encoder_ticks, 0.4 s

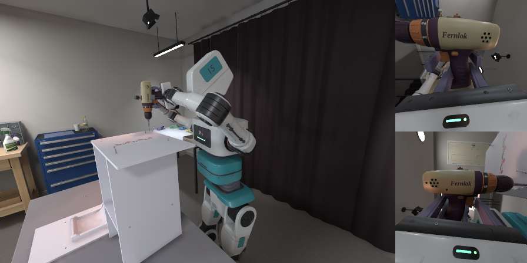R joints 121 77 -84 106 0 63 42, 336 -154 695, -3 100 0, -10 0 -99, 90. L joints 127 25 -86 111 1 2 48, 302 -199 714, 0 -100 7, 17 7 98, 47. Torso joints 398. Base. Camera 537 785 703, -41 -88 -22, -90 43 -3
3421,2921,1093,3249,2047,2762,2531,90,3493,2336,1065,3314,2056,2066,2590,47,398,0,0,2048

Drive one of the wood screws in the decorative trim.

3421,2926,1093,3255,2048,2761,2536,90,3492,2332,1069,3316,2061,2057,2595,37,399,0,0,2048
